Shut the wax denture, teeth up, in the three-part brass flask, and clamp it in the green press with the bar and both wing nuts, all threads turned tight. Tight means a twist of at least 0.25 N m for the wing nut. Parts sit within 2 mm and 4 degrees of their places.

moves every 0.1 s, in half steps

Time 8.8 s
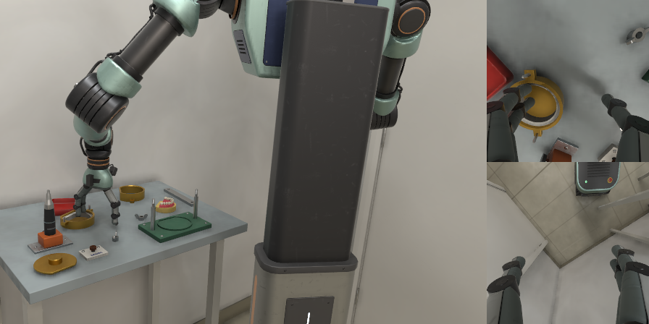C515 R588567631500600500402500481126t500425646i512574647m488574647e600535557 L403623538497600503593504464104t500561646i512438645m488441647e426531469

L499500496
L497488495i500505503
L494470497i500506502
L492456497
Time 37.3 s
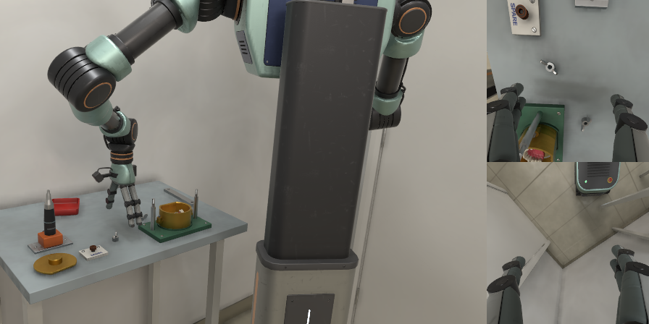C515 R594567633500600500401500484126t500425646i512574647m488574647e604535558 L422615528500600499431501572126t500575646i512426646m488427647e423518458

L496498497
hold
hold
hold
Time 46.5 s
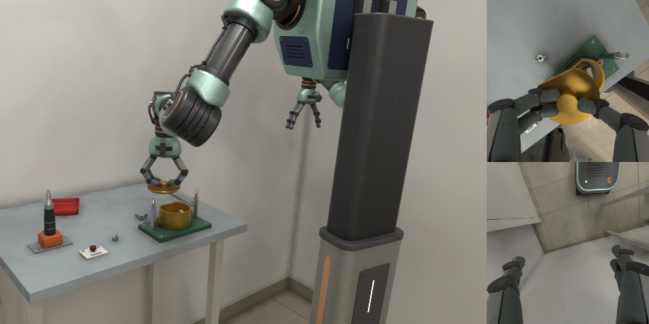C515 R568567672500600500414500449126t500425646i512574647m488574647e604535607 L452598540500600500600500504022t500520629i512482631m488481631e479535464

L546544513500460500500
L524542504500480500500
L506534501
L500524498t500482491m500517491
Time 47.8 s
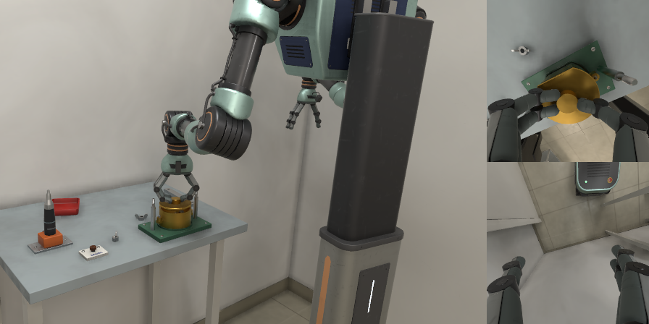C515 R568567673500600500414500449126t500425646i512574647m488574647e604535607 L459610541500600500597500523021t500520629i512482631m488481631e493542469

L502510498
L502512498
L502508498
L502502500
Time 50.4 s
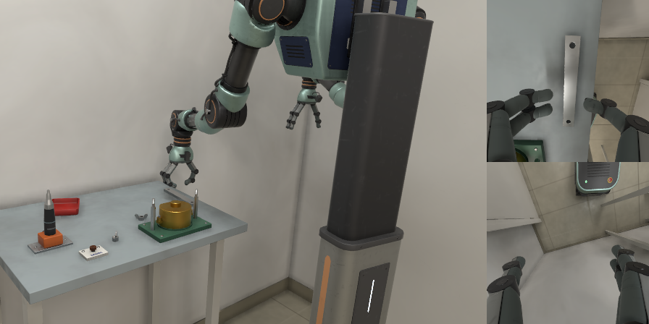C515 R568568673500600500414500449126t500425646i512574647m488574647e604536607 L453619605499600498576502565041t500530630i512472631m488472631e491539538

L500502502
hold
hold
hold
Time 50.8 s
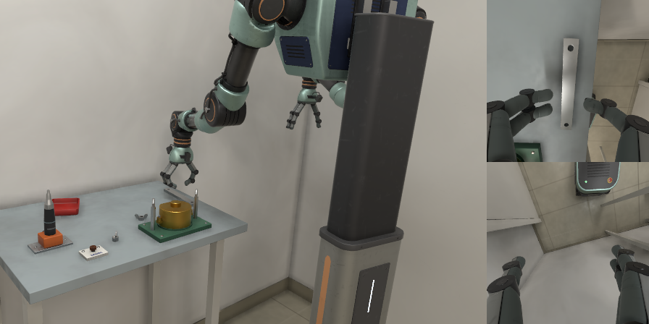C515 R568567672500600500414500449126t500425646i512574647m488574647e604536607 L453620605498600499576502565041t500530630i512472631m488472631e490538539

hold
hold
hold
L499498496
hold
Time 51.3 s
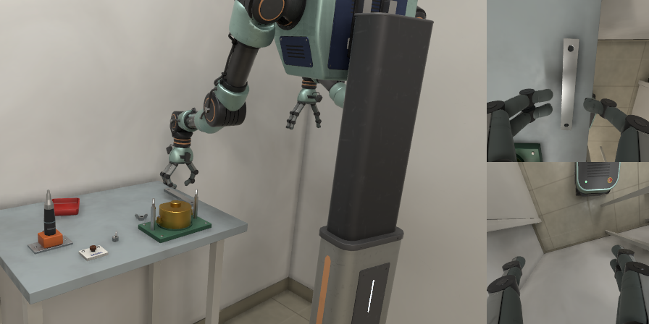C515 R568567673500600500414500449126t500425646i512574647m488574647e604536607 L453620605498600499576502565041t500530630i512472631m488472631e490538538

hold
hold
L501506496t500499499m500501499
L501514496
L501528496t500499500
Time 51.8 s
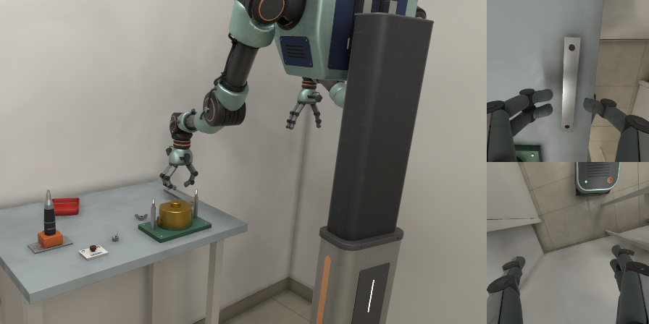C515 R568567673500600500414500449126t500425646i512574647m488574647e604536607 L453622605498600499576502565040t500529629i512472631m488472630e490538539

L499538496
L499540496
L500534498
L500520498
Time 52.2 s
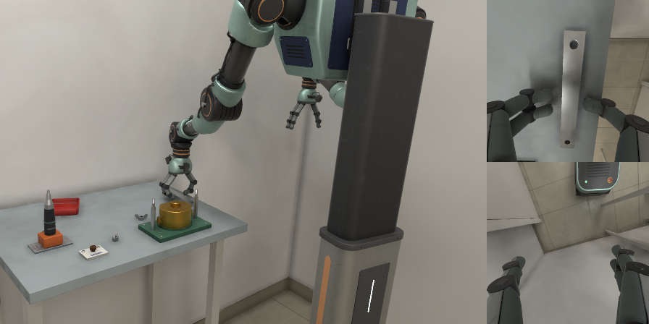C515 R568567673500600500414500449126t500425646i512574647m488574647e604536607 L452630605498600499576502565039t500529629i512472631m488472630e487535543

L501510496
hold
hold
hold
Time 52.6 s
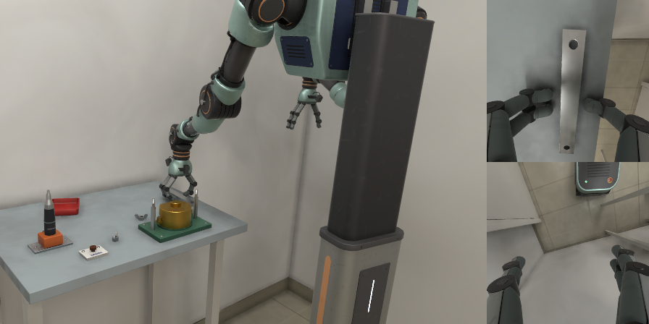C515 R568567672500600500414500449126t500425646i512574647m488574647e604536607 L453631605498600499576502565039t500528629i512472630m488472630e486534544

hold
Lt500497501i500504501m500504501
Lt500489501i500512501m500512501
Li500512500
Lt500491500i500511500m500511500
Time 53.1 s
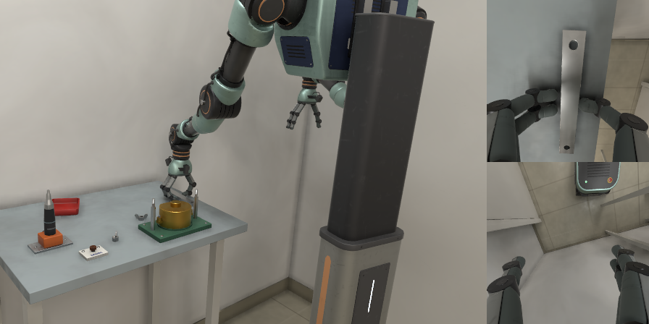C515 R568567673500600500414500449126t500425646i512574647m488574647e604536607 L453631605498600499576502565023t500521629i512481631m488481631e486534544

Lt500506500i500505500m500505500
Lt500503499i500502499m500502499
Lt500497496i500505496m500505496
Lt500489494i500507495m500507495
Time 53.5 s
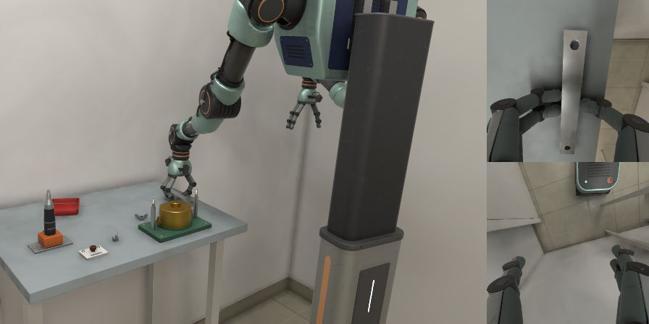C515 R568567673500600500414500449126t500425646i512574647m488574647e604536607 L452631605498600499576502565021t500523628i512485630m488485630e486534543

L503498496t500488495i500508496m500508496
L503490496t500487495i500510497m500510497
L503478492500504500500
L503458482500512500500t500487494i500512495m500512495
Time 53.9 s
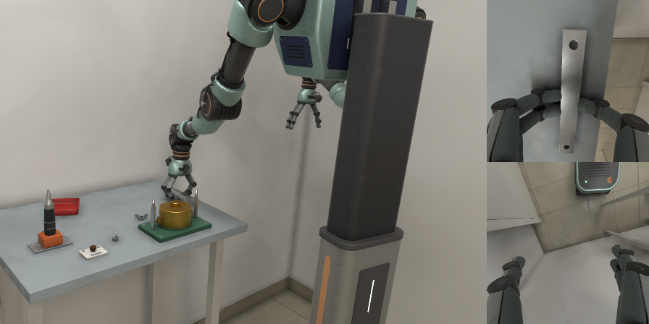C515 R568568673500600500414500449126t500425646i512574647m488574647e604536607 L453631605498600499576502565019t500521628i512485630m488485630e488536542

L504442468500520500500
L503434460500524500500
L505432448500534500500
L508430436500544500500
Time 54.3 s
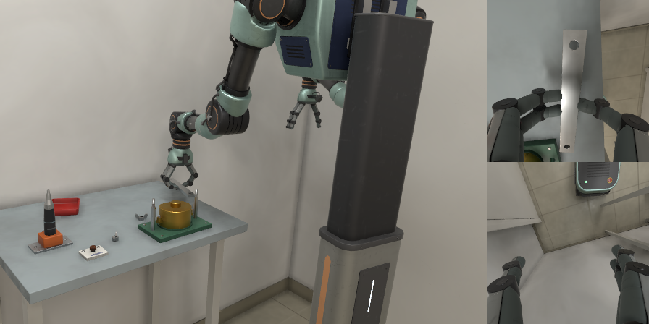C515 R568567672500600500414500449126t500425646i512574647m488574647e604536607 L453619599498600499585502553018t500521629i512485630m488485631e493543529

L508428424500550500500
L508426414500560500500
L509424396500572500500
L512438382500580500500
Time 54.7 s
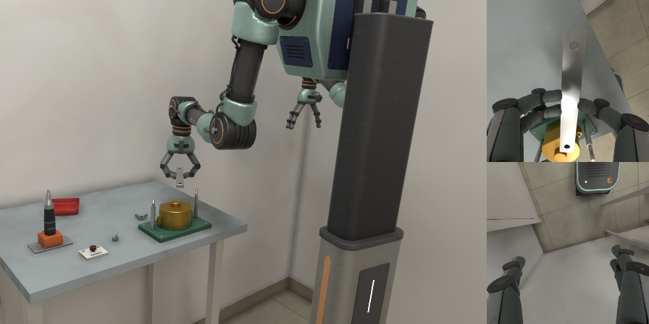C515 R568567673500600500414500449126t500425646i512574647m488574647e604536607 L455604582498600500599502515018t500521629i512485630m488485631e497549509

L512466378500582500500
L512488380498582500500
L512496382498582500500
L511502396500572500500
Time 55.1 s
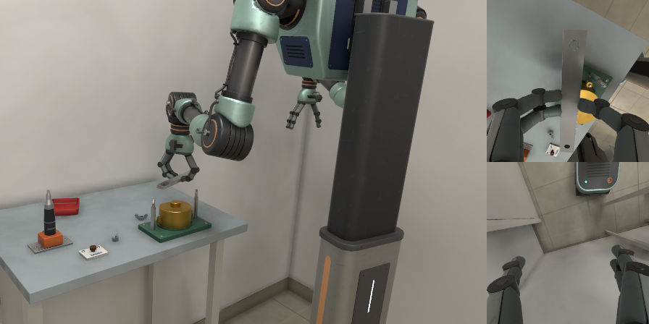C515 R568567672500600500414500449126t500425646i512574647m488574647e604535607 L457598557498600501590502458018t500521629i512485630m488485631e493546481

L509512418500556500500
L507516448500536500500
L504514478498516498500
L503508496
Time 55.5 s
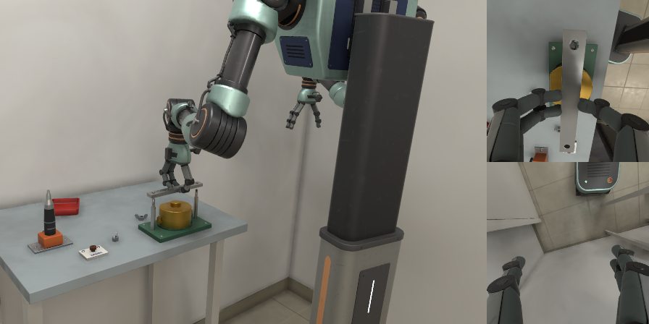C515 R568567672500600500414500449126t500425646i512574647m488574647e604535607 L459601542498600502570503428018t500521629i512486630m488486631e490540467

hold
hold
hold
L501498496
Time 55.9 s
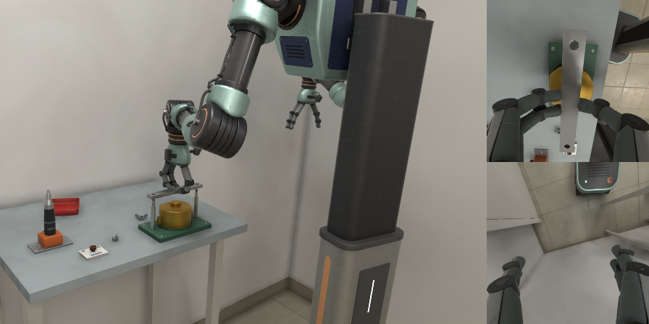C515 R568567673500600500414500449126t500425646i512574647m488574647e604535607 L459602542499600501569501428018t500521629i512486630m488486631e490540468

hold
hold
L502498500
L502502502
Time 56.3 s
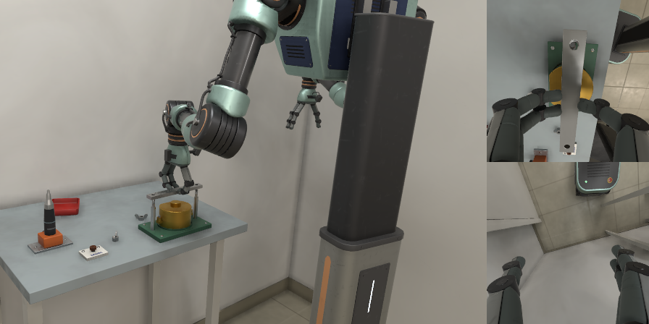C515 R568567672500600500414500449126t500425646i512574647m488574647e604535607 L459603542499600501569501428018t500521629i512486630m488486631e490540468

L502506502
L502508498
L501506496
L501502496
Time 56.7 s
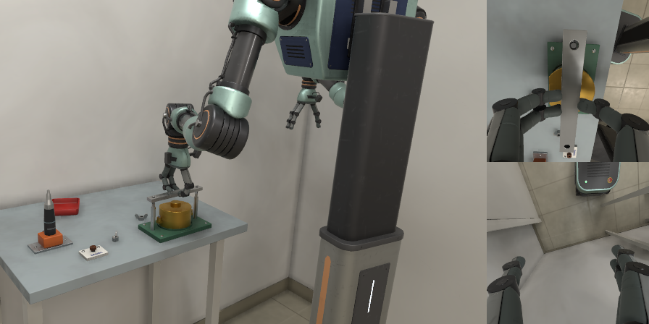C515 R568567673500600500414500449126t500425646i512574647m488574647e604535607 L459605542499600501569501428018t500521629i512486630m488486631e491541468

hold
hold
hold
L500500500
L500504500
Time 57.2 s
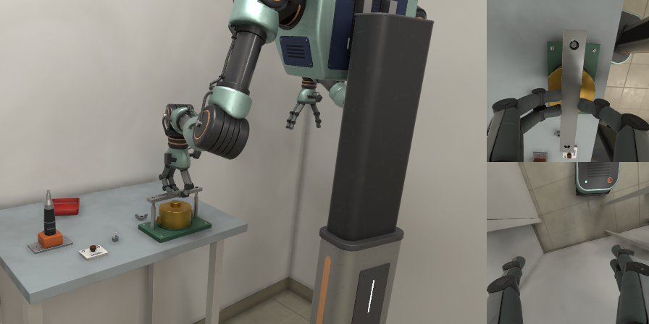C515 R568567673500600500414500449126t500425646i512574647m488574647e604535607 L459605542499600501569501428018t500521629i512486630m488486631e491541469

L502510498
L502516498
L502516498
L502512498
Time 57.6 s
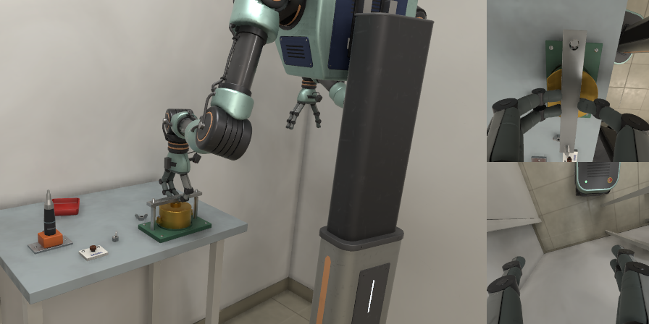C515 R568567673500600500414500449126t500425646i512574647m488574647e604535607 L459609542499600501569501428018t500521629i512486630m488486631e493542470

L500506498
L500502498
L500500498
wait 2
Lt500493497i500506497m500506497
Lt500500501i500501500m500501500
L502498498t500502500i500499500m500499500
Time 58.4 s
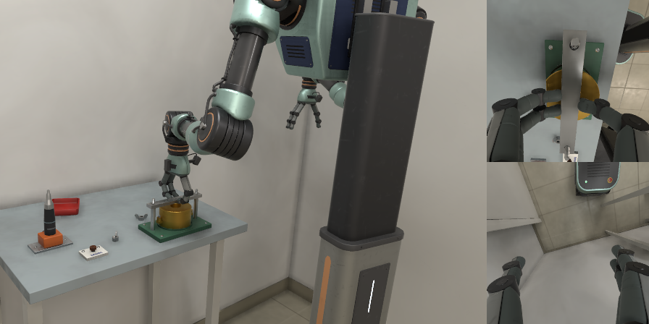C515 R568567673500600500414500449126t500425646i512574647m488574647e604535607 L459610543499600501569502428019t500522629i512485631m488485631e493542470

L502496498t500503500i500497500m500497500
L500492498t500503499i500496499m500496499
L499484496t500507501i500490500m500490500
L488464488502490502500t500505500i500491500m500491500
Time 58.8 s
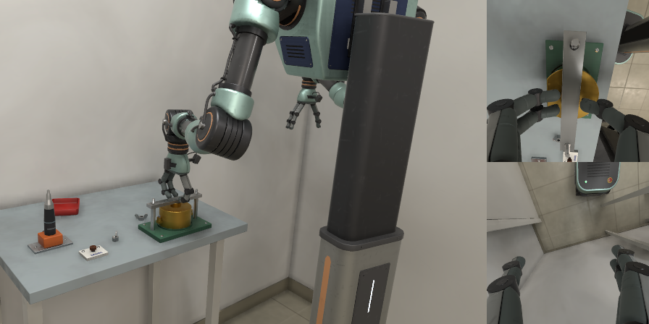C515 R568567673500600500414500449126t500425646i512574647m488574647e604535607 L459608542499600501569501428028t500526629i512480630m488480630e492542469

L476448477502480502500t500502500
L462454464502472500500t500499500
L452470461502466500500
L461486468502472500500
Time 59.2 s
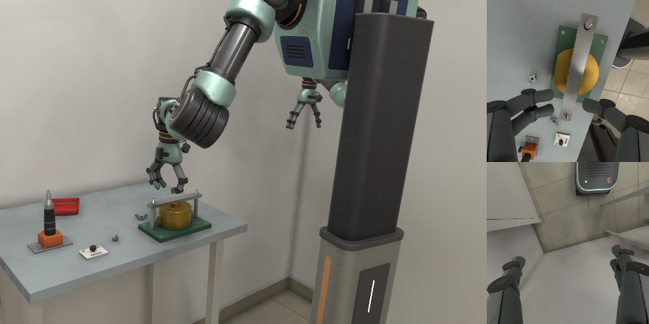C515 R568567673500600500414500449126t500425646i512574647m488574647e604535607 L453600537498600502580503440037t500528629i512474631m488474631e478532460

L477494482500482500500
L494498491
hold
hold
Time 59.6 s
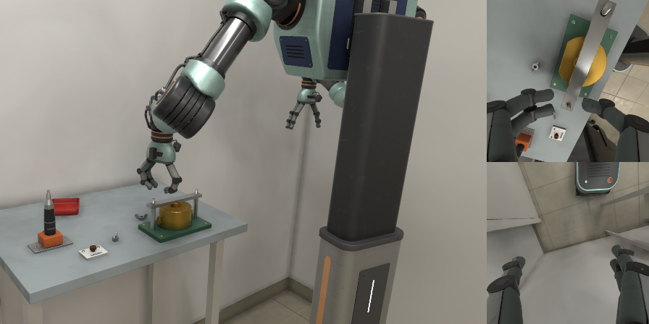C515 R568567673500600500414500449126t500425646i512574647m488574647e604535607 L448599534498600502586503449037t500527629i512474631m488474631e473528458

hold
hold
hold
Lt500502502i500498502m500498502
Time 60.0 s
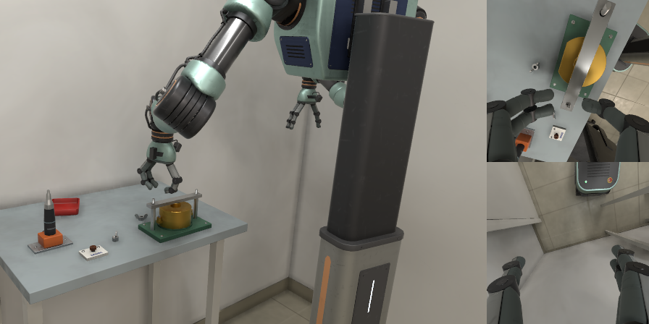C515 R568567672500600500414500449126t500425646i512574647m488574647e604535607 L448599534498600502586503449037t500527629i512474631m488474631e473528458

Lt500511510i500488510m500488510
Lt500529517i500471516m500471516
Lt500536514i500464514m500464514
Lt500533506i500470506m500469506
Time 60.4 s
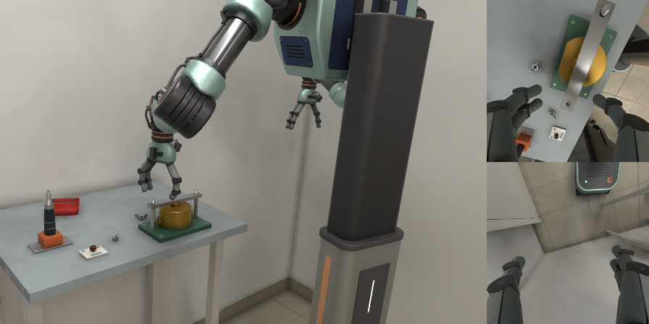C515 R568567673500600500414500449126t500425646i512574647m488574647e604535607 L448599534497600502586503449089t500553646i512447647m488447647e473528458

Lt500522500i500482501m500482501
Li500489499m500490499
Lt500504499m500495499
hold
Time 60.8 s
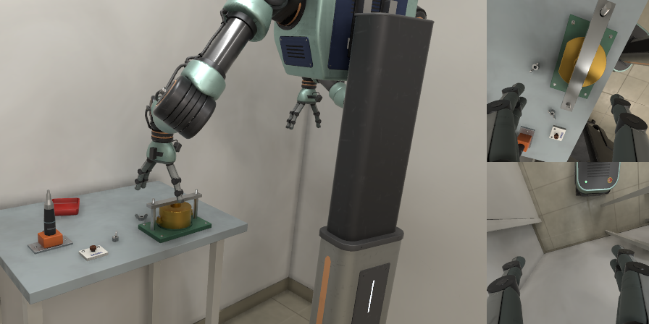C515 R568567672500600500414500449126t500425646i512574647m488574647e604535607 L448599534498600502586503449126t500575646i512426647m488427647e473528458

L499498496500498502500t500492500i500509500m500508500
L492498490500492502500t500488500i500512500m500512500
L472500476502478502500t500489499i500511499m500511499
L447508456502460502500t500491499i500510499m500510499
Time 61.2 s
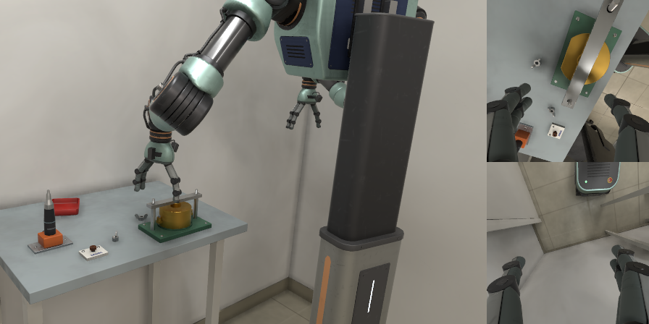C515 R568567673500600500414500449126t500425646i512574647m488574647e604535607 L445600532496600502589504455109t500564646i512437647m488438647e470525456

L426524438502446502500t500494500i500511500m500511500
L412546427502436502500t500495500i500512500m500513500
L419558434501440504500t500494500i500512500m500513500
L438562448501452504500t500493500i500512500m500512500
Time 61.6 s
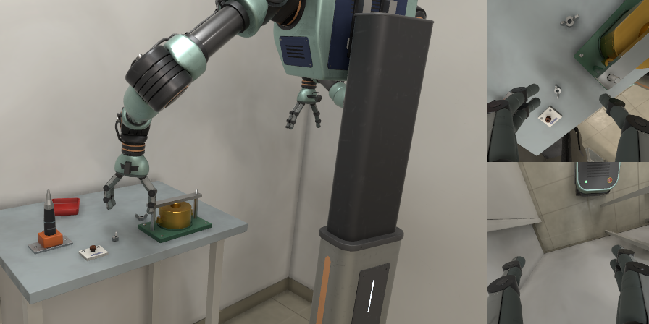C515 R568567672500600500414500449126t500425646i512574647m488574647e604535607 L428608519494600500600506496088t500556646i512451647m488452646e462515453

L463548469500470502500t500492500i500512500m500512500
L484528485500486502500t500492500i500512500m500512500
L499510496t500491500i500512500m500512500
L502504498t500491500i500512500m500512500
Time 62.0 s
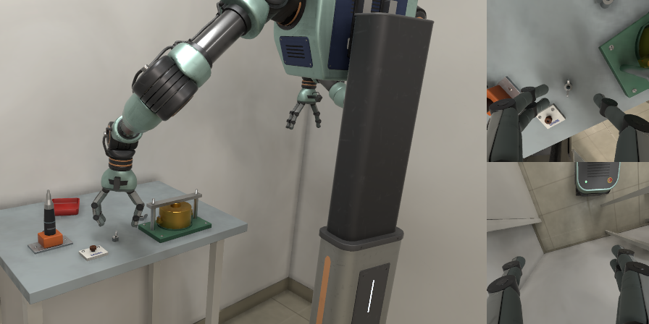C515 R568567673500600500414500449126t500425646i512574647m488574647e604535607 L423616514493600500599507510065t500547646i512465647m488466647e464519455

Lt500491500i500512500m500512500
Lt500489500i500510500m500505500
Lt500488500i500505500m500505500
Lt500488500i500504500m500503500
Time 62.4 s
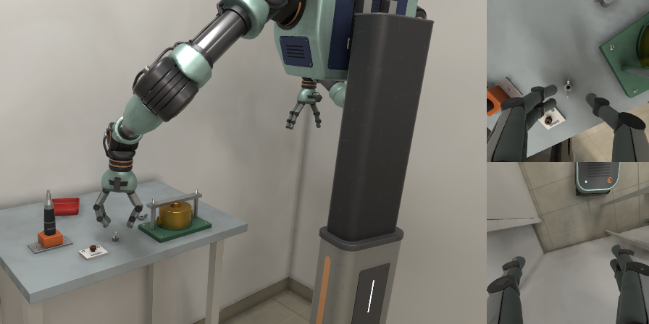C515 R568567672500600500414500449126t500425646i512574647m488574647e604535607 L423616515493600500599507509041t500534646i512477647m488475647e464520455

Lt500494500i500501500m500501500
Lt500494498i500506499m500506499
Lt500496499i500501500m500501500
L504498501t500493498i500504499m500504499
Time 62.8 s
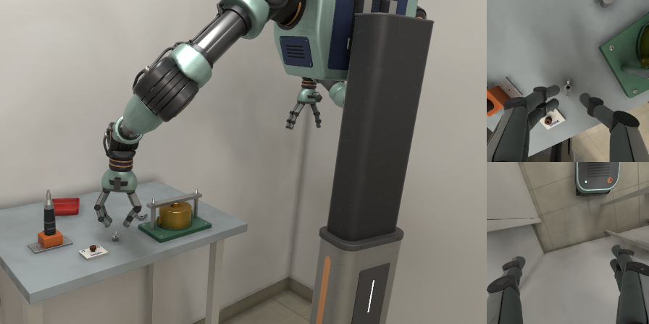C515 R568567672500600500414500449126t500425646i512574647m488574647e604535607 L423616515493600500599507509029t500526645i512480646m488480646e464520455

Lt500485496i500510497m500509497
Lt500499500i500501500m500501500
Lt500503502i500496501m500497501
Lm500494502
